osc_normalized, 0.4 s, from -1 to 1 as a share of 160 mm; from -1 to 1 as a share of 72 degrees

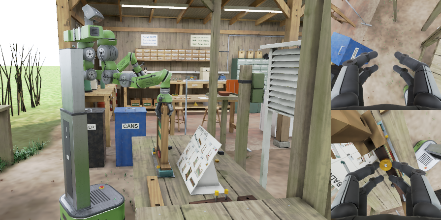R 224 -683 1029, 0 0 -100, -58 82 0, 25, tips 18 -20 147, 18 20 147, -18 14 145, -18 -13 145. L 671 265 1208, 56 12 -82, -14 -96 -23, 37, tips 18 27 147, 18 -26 146, -18 -26 146, -18 26 146. Base. Camera -765 -1966 1364, 60 78 -18, 79 -61 1

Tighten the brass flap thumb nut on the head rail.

[-0.070, 0.039, 0.002, -0.001, -0.004, 0.579, 0.46, 0.000, -0.031, 0.005, 0.000, 0.028, -0.005, 0.000, 0.030, 0.001, 0.000, -0.030, 0.001, 0.000, 0.000, 0.000, 0.000, 0.000, 0.000, 0.42, 0.000, 0.000, 0.000, 0.000, 0.000, 0.000, 0.000, 0.000, 0.000, 0.000, 0.000, 0.000, 0.000, 0.000, 0.000]
